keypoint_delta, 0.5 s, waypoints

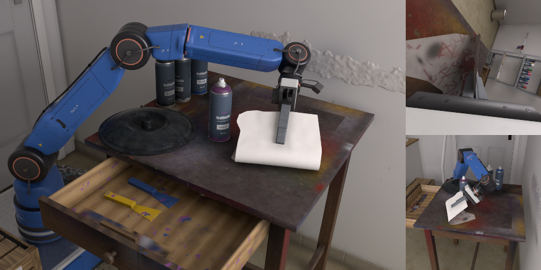R 230 631 1063, -21 56 -80, -13 -83 -54, 2. Camera 1481, 1 50 86, 100 -2 0

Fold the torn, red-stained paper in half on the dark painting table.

R488498495515511508517521510
